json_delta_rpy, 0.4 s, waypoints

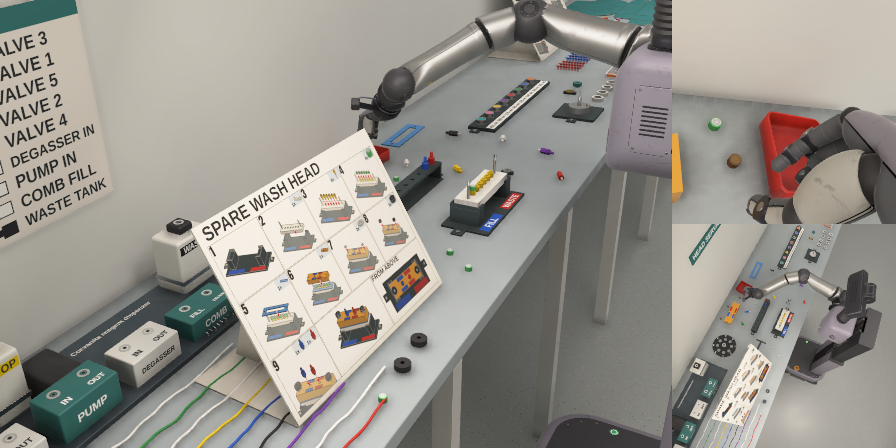R 669 -28 73, 19 18 -96, 71 -71 0, 13, tips 12 21 104, 13 58 105, 6 36 62, -8 34 55. Base. Camera -162 1369 711, 49 -75 -45, -85 -53 -5

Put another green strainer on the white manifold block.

{"arm": {"position": {"x": 3.2, "y": 0.0, "z": -2.6}, "rotation": {"roll": 0.0, "pitch": 0.2, "yaw": 0.0}, "thumb": {"thumb_x": 0.1, "thumb_y": -0.2, "thumb_z": 0.0}, "index": {"index_x": 0.0, "index_y": -0.1, "index_z": 0.0}, "middle": {"middle_x": 0.0, "middle_y": 0.1, "middle_z": 0.2}, "ring": {"ring_x": 0.0, "ring_y": 0.0, "ring_z": 0.1}}, "base": {"forward": 76.8, "left": 2.3, "turn_left": 0.4}}
